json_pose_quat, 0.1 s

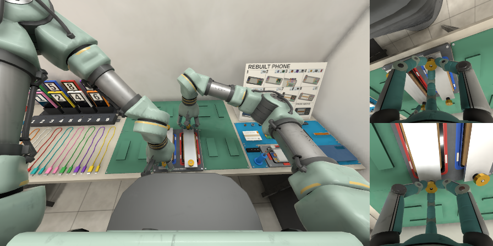R 506 -17 56, 0 0 -100, 61 80 0, 19, tips 0 -18 146, 16 9 146, -15 8 145. L 312 80 56, 0 -1 -100, -20 98 -1, 20, tips 0 17 146, 16 -9 146, -16 -9 146. Base. Head 0 48. Camera 105 1 523, 67 0 -75, 0 -100 0
{"right": {"position": [0.506, -0.017, 0.056], "rotation": [0.000, -0.320, -0.948, -0.001], "gripper": 0.019, "thumb": [0.000, -0.018, 0.146], "index": [0.016, 0.009, 0.146], "middle": [-0.015, 0.008, 0.145]}, "left": {"position": [0.312, 0.080, 0.056], "rotation": [0.001, -0.100, 0.995, -0.004], "gripper": 0.020, "thumb": [0.000, 0.017, 0.146], "index": [0.016, -0.009, 0.146], "middle": [-0.016, -0.009, 0.146]}, "base": [0.000, 0.000, 0.000], "head": [-0.001, 0.837]}

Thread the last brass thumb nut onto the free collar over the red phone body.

{"right": {"position": [0.506, -0.018, 0.057], "rotation": [0.000, -0.320, -0.947, -0.001], "gripper": 0.013, "thumb": [0.000, -0.019, 0.146], "index": [0.015, 0.009, 0.146], "middle": [-0.014, 0.008, 0.145]}, "left": {"position": [0.312, 0.081, 0.056], "rotation": [0.002, -0.099, 0.995, -0.003], "gripper": 0.016, "thumb": [0.000, 0.016, 0.146], "index": [0.015, -0.009, 0.146], "middle": [-0.016, -0.009, 0.147]}}
